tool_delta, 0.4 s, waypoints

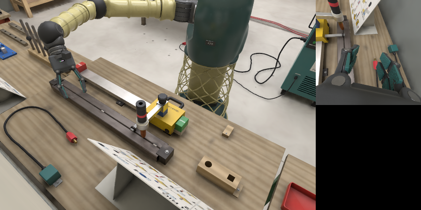R -316 541 604, 34 74 -58, -88 3 -48, 60. Base. Camera 1611, 1 71 70, 100 -1 0

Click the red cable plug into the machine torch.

R409587550517504479500
